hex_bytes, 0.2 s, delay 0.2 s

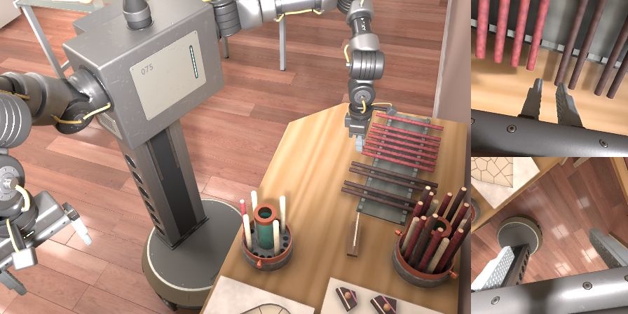R -358 563 322, 0 100 0, -70 0 -71, 110. L 305 926 885, 10 99 -8, -41 -3 -91, 21. Base. Camera 1813, -7 73 68, 100 10 0

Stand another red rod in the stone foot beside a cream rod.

80080080080080080000080D7B087C80484581FCFE800800800
